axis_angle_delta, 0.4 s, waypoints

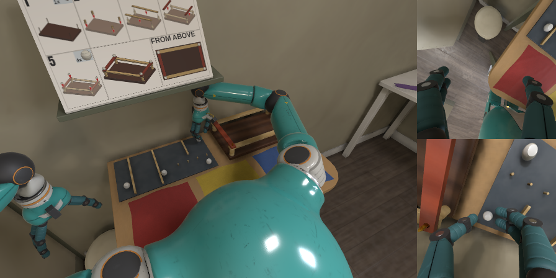R 555 -207 66, 2 1 -100, -32 95 0, 31, tips 0 -24 145, 12 24 147, -12 23 147. L 332 330 184, 0 -1 -100, 34 -94 1, 126, tips 0 75 145, 12 -74 147, -12 -74 147. Base. Camera -74 147 719, 61 -38 -69, -55 -84 -3

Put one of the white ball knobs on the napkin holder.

right position: 2.0 0.6 -2.7; rotation: -0.31 -0.08 0.95 2.3; gripper: 3.1; thumb: 0.0 0.0 0.0; index: 0.0 0.0 0.0; middle: 0.0 0.1 0.0
base: 0.0 0.0 0.0
